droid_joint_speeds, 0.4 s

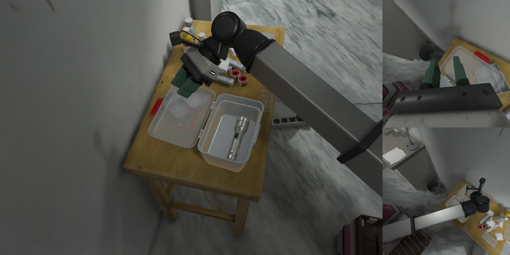R joints -56 102 232 249 51 -87 112, 391 940 291, -55 57 -61, 75 66 -7, 30. Camera -63 733 845, 51 22 -83, 26 -96 -10

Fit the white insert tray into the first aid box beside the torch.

[0.17, -0.12, 0.091, 0.090, 0.00, -0.23, -0.37, 0.71]
